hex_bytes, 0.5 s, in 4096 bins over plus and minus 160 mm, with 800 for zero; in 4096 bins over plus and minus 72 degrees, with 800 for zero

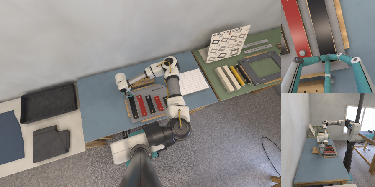R -101 1093 399, 16 98 -9, -87 18 46, 0, tips 0 -7 200, 6 2 199, -7 2 200. Base. Camera 1137, 0 93 36, 100 0 0

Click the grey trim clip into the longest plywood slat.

804817892800800800FFF8008517DC7A67D47CB85B7D57CE800800800
